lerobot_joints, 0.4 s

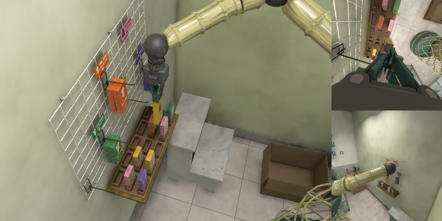R joints 116 45 55 85 115 74 -45, 844 -322 370, -1 10 -100, -97 23 3, 0. Torso joints 781. Base. Camera 740 496 1301, 5 -62 -78, -100 -8 0
{"j1.pos": 115.7, "j2.pos": 44.7, "j3.pos": 55.3, "j4.pos": 85.0, "j5.pos": 114.9, "j6.pos": 74.1, "j7.pos": -45.5, "grip.pos": 0, "t1.pos": 781.3, "forward.pos": 0.0, "left.pos": 0.0, "turn_left.pos": 0.0}

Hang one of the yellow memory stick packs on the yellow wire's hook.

{"j1.pos": 114.6, "j2.pos": 42.3, "j3.pos": 57.5, "j4.pos": 82.7, "j5.pos": 120.4, "j6.pos": 77.0, "j7.pos": -45.6, "grip.pos": 0, "t1.pos": 781.3, "forward.pos": 0.0, "left.pos": 0.0, "turn_left.pos": 0.0}
